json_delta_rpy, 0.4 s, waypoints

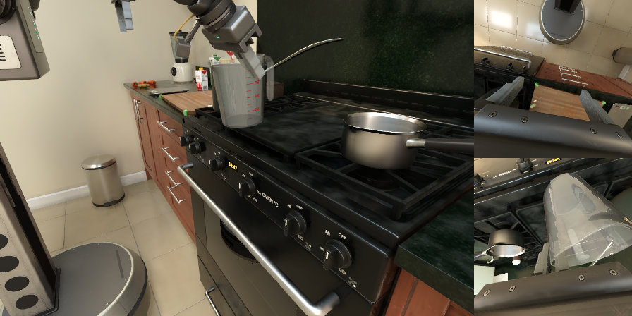R 530 -558 1100, 67 6 -74, -1 100 7, 9. L 387 -19 1218, 0 0 -100, 0 100 0, 110. Camera 216 -985 1140, 48 78 -41, 85 -53 -1

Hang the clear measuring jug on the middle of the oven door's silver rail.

{"right": {"position": {"x": -100.6, "y": -3.5, "z": -20.4}, "rotation": {"roll": 0.5, "pitch": -4.0, "yaw": 0.0}, "grip": 0.06}, "left": {"position": {"x": -0.8, "y": -0.9, "z": 0.3}, "rotation": {"roll": 0.0, "pitch": -0.1, "yaw": 0.0}}}
